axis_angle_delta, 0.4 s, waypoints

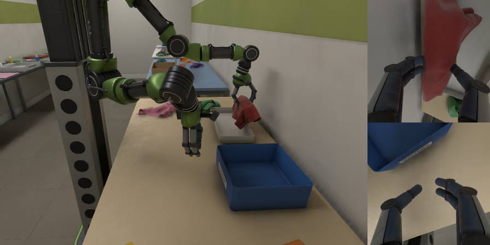R 358 -369 153, 14 -3 -99, -39 -92 -2, 26, tips 0 -22 145, 12 21 146, -12 21 147. L 673 120 144, 35 -1 -94, -93 4 -35, 50, tips 0 50 145, 12 -16 147, -12 -17 147. Base. Camera 287 -1005 524, 5 91 -40, 100 -5 0

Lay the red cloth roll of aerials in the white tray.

right gripper: 2.6; thumb: 0.0 0.0 0.0; index: 0.0 0.0 0.0; middle: 0.0 0.0 0.0
left position: -5.9 0.0 -7.1; rotation: 0.04 1.00 0.01 7.2; gripper: 3.6; thumb: 0.0 -1.2 0.0; index: 0.0 0.8 -0.3; middle: 0.0 0.9 -0.3
